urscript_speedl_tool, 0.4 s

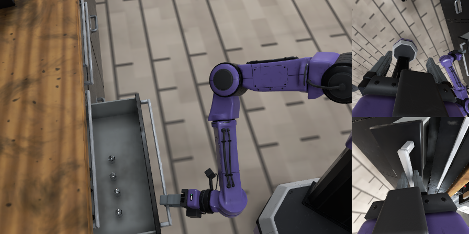R -29 1082 387, -88 45 16, -46 -88 -8, 20. L 332 726 70, 0 100 0, -82 0 57, 94. Camera 1165, 0 84 54, 100 0 0

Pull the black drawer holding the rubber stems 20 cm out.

speedl(in_tool([0.000, 0.003, 0.001, -0.02, 0.00, 0.02]), a=5) # right
rq_move(255) # right
speedl(in_tool([0.000, 0.000, 0.000, 0.00, 0.00, 0.00]), a=5) # left
rq_move(0) # left
